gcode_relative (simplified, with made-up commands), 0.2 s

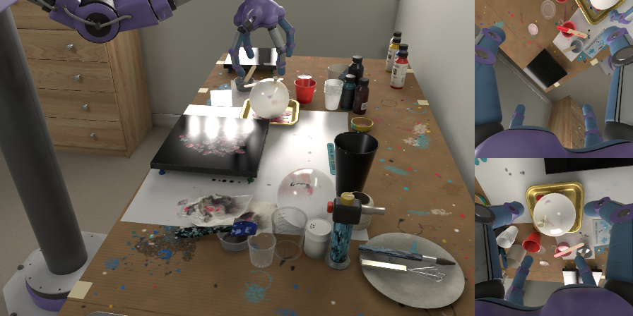R 756 -108 180, 15 5 -99, -38 93 -1, 137, tips 0 -78 179, 79 0 179, 0 78 179, -79 0 179. L 790 144 390, 13 4 -99, -22 -97 -7, 195, tips 0 110 179, 110 0 179, 0 -110 179, -110 0 179. Camera 541 -1212 585, 10 83 -55, 99 -13 -2

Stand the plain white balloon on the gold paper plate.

M2
